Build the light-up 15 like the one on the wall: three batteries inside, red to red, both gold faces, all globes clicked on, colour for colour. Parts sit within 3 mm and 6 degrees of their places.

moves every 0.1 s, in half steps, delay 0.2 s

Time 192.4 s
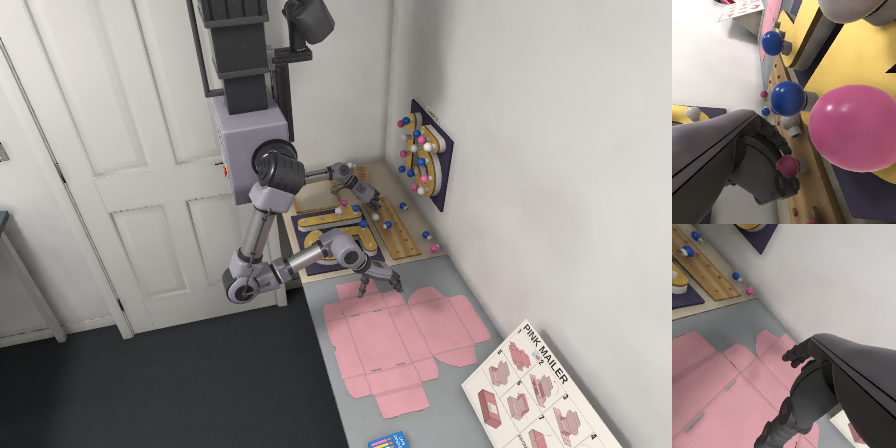C539 R530782508504599489593500538096t515488623i526605624m505606625r484606622l460602603e429747484 L539811660552577536444499583026t515474625i522433626m505433626r489460566l473462559e432756629

Lt501484495i499507498m500507497r500500497l500500497
Lt502479493i499510497m500510496
Lt501487497i499507498m500507498r500500497
L500496500t501488497r500500497l500500498
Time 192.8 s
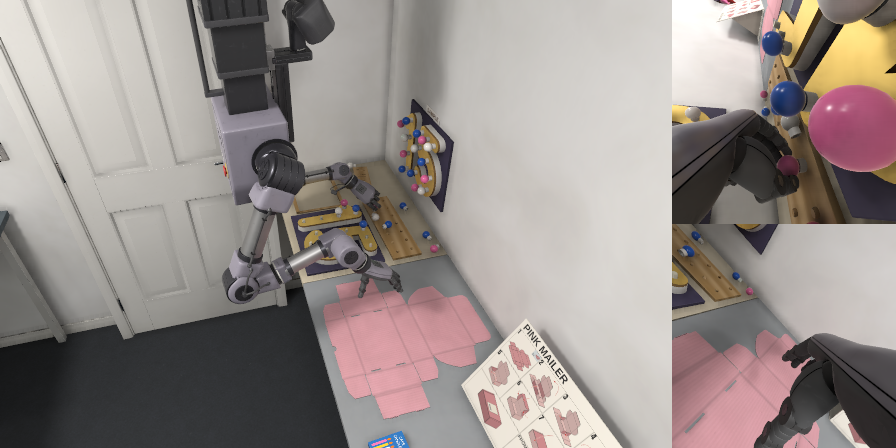C539 R530782508504599489593500538096t515488623i526605624m505606625r484606622l460602603e429747484 L539812660552577536444499583023t515472624i522433626m505434625r489460564l473462558e431756629

L498474498l500500498
L493450497500498500500m500507497r500500497l500500498
L479424493500496500500
L461412483500494500500r500499497l500499498
